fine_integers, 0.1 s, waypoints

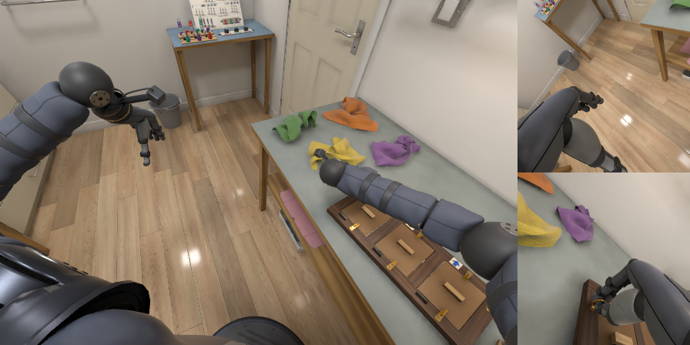R 635 -146 44, 14 -28 -95, 65 -69 30, 0, tips 14 41 124, 24 51 126, 5 54 126, -10 43 56, -22 42 51. L 423 436 227, -14 -6 -99, -90 -40 15, 96, tips 15 12 123, 21 -106 124, 4 -106 125, -13 -107 122, -28 -104 102. Base. Camera 123 27 611, 62 23 -75, 35 -94 0
63456,-14630,4404,26331,10226,418,0,1439,4123,12378,2373,5085,12587,547,5406,12564,-1001,4264,5610,-2192,4165,5100,42255,43602,22709,25223,-16436,-1322,9600,1509,1200,12309,2108,-10567,12423,400,-10621,12530,-1252,-10690,12154,-2813,-10438,10221,0,0,0

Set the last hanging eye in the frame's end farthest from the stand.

63548,-14570,4409,27074,11303,256,1756,1462,2754,12369,2426,6553,12537,547,6481,12488,-1001,4064,5860,-2142,3964,5300,42295,43685,22691,25167,-16549,-1295,9600,1509,1200,12309,2108,-10567,12423,400,-10621,12530,-1252,-10690,12154,-2813,-10438,10222,52,0,12
